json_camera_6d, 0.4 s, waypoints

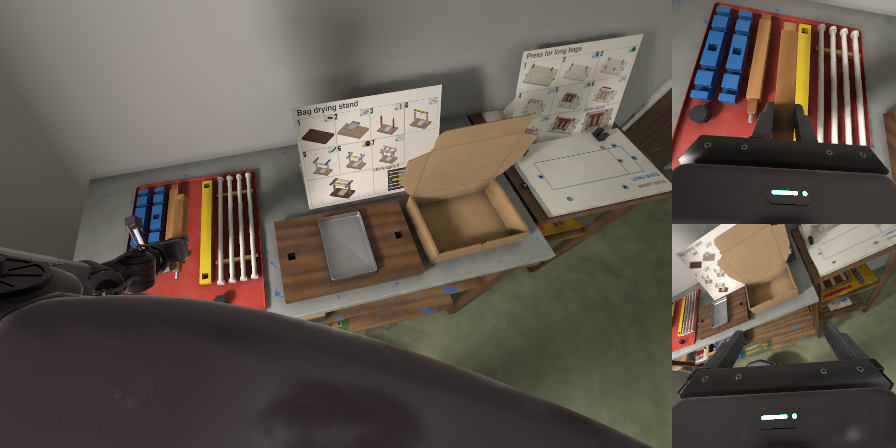R 580 170 365, -21 -32 92, 96 9 25, 110. L -410 44 792, -11 -23 97, 98 -22 6, 26. Base. Head 17 60. Camera 806, 0 -50 -87
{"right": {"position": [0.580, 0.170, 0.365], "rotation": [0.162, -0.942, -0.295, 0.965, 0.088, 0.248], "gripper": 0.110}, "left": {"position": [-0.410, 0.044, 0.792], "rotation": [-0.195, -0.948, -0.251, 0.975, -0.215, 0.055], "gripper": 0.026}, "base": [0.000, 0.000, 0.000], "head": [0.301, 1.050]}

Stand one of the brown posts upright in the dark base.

{"right": {"position": [0.580, 0.170, 0.365], "rotation": [0.162, -0.941, -0.296, 0.965, 0.088, 0.249], "gripper": 0.110}, "left": {"position": [-0.291, 0.006, 0.749], "rotation": [-0.570, -0.819, -0.065, 0.818, -0.557, -0.145], "gripper": 0.000}, "base": [0.000, 0.000, 0.000], "head": [0.300, 1.050]}
